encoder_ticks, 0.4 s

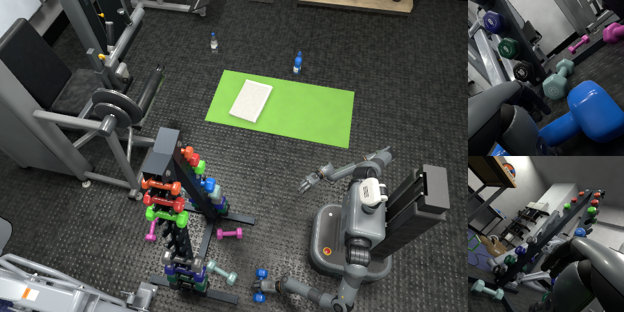R joints -49 59 -9 131 -9 31 38, 349 -186 356, 52 57 -63, 41 48 78, 50, tips 17 14 123, 27 80 124, 6 79 124, -13 40 66. L joints -4 45 -32 86 132 28 -77, 502 365 43, 44 8 -89, -88 -17 -45, 53, tips 17 -12 123, 27 -81 125, 6 -81 125, -13 -40 67. Torso joints 80. Base. Camera 498 724 2234, 15 -49 -86, -97 -23 -4
1493,2716,1945,3542,1946,2398,2481,50,17,14,123,27,80,124,6,79,124,-13,40,66,2000,2565,1685,3024,3546,2361,1177,53,17,-12,123,27,-81,125,6,-81,125,-13,-40,67,80,0,0,2048

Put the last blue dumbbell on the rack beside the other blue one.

1494,2717,1945,3542,1946,2396,2481,49,17,13,124,26,80,124,6,79,124,-13,40,67,2021,2527,1685,2963,3497,2340,1207,53,17,-12,123,27,-81,125,6,-82,125,-13,-40,67,80,0,0,2048
